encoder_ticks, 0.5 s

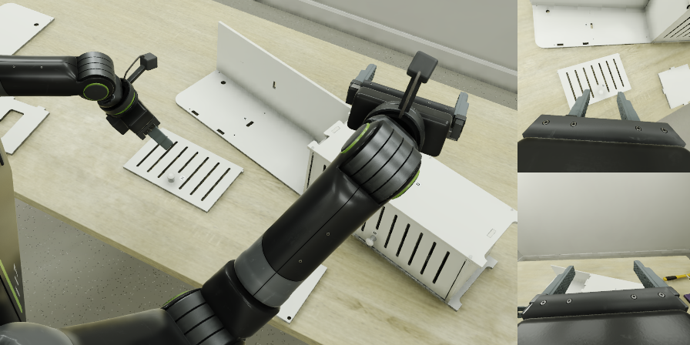R joints 42 -17 96 25 -72 153, 649 90 535, 62 72 -29, 76 -65 0, 110. L joints -21 40 106 32 -53 -154, 368 458 149, 49 5 -87, 29 -95 10, 50. Torso joints 892. Camera 242 -442 1096, 23 61 -76, 95 -30 5
2527,1851,3144,2330,1224,3791,110,1808,2505,3252,2408,1445,298,50,892

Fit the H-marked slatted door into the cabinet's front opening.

2526,1850,3146,2330,1223,3791,110,2040,2484,3043,2522,1077,346,50,892
